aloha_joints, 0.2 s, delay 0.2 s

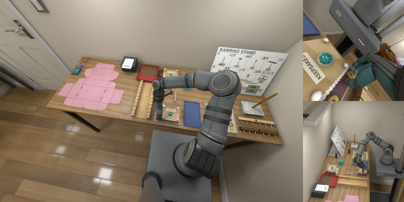R joints 18 56 57 109 -27 74 -132, 294 167 41, 0 1 -100, -99 -12 0, 27, tips 12 19 104, 18 59 105, 3 59 105. Torso joints 553. Base. Head 9 60. Camera 6 170 709, 50 8 -86, 16 -99 0
[0.317, 0.984, 1.001, 1.900, -0.474, 1.290, -2.305, 0.34, 0.012, 0.019, 0.104, 0.018, 0.059, 0.105, 0.003, 0.059, 0.105, 0.553, 0.000, 0.000, 0.000, 0.165, 1.042]

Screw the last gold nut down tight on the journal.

[0.215, 1.006, 1.005, 1.866, -0.596, 1.412, -2.472, 0.34, 0.012, 0.019, 0.104, 0.018, 0.059, 0.105, 0.004, 0.059, 0.105, 0.553, 0.000, 0.000, 0.000, 0.164, 1.042]
